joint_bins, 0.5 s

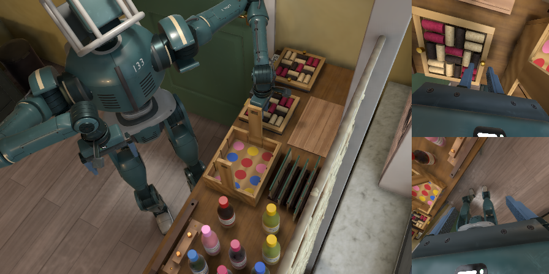R joints 115 39 -86 119 -63 97 -97, 333 -115 352, 0 0 -100, 0 -100 0, 110. L joints 90 110 -115 133 72 -73 61, 218 423 89, -2 1 -100, 58 -82 -2, 29. Torso joints 489. Base. Camera 968 6 1221, -55 13 -82, 42 90 -13

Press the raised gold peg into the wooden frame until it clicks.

128 128 128 127 129 129 128 255 131 147 165 90 160 105 64 140 127 128 128 128
